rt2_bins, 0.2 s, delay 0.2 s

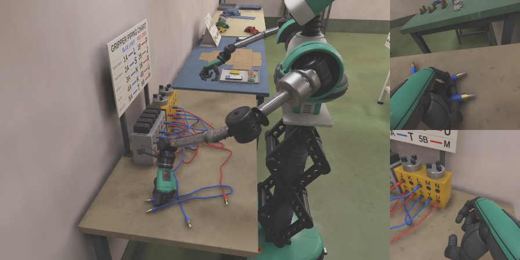R 435 -329 181, 0 50 -87, 100 2 1, 13, tips 17 27 106, 17 67 107, 6 44 74, -10 40 66, -22 39 60. L 529 441 -5, 30 15 -94, 46 -89 1, 0, tips 17 -35 106, 22 -57 108, 6 -44 68, -10 -40 61, -21 -40 55. Base. Camera 231 1204 818, 16 -84 -53, -98 -18 0

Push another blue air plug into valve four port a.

0 128 128 128 128 128 128 220 128 128 128 128 128 128 128 128 128 128 128 128 128 128 128 128 128 140 128 128 128 255 127 129 129 128 128 129 128 128 126 128 127 127 128 127 127 128 128 128
